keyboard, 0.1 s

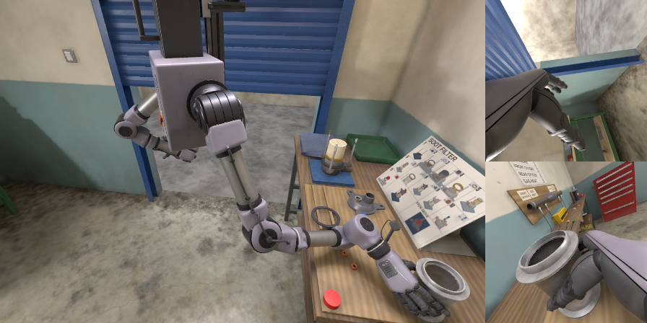R 520 617 319, 87 46 -20, -23 0 -97, 96, tips 15 -11 123, 26 106 124, 5 98 126, -15 96 122, -38 96 106. L -437 654 1117, -87 49 -8, 18 16 -97, 96, tips 15 12 123, 26 -105 124, 5 -106 125, -16 -106 122, -40 -102 103. Base. Camera 1543, 1 54 84, 100 -1 0

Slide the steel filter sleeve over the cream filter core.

R> r8 x13
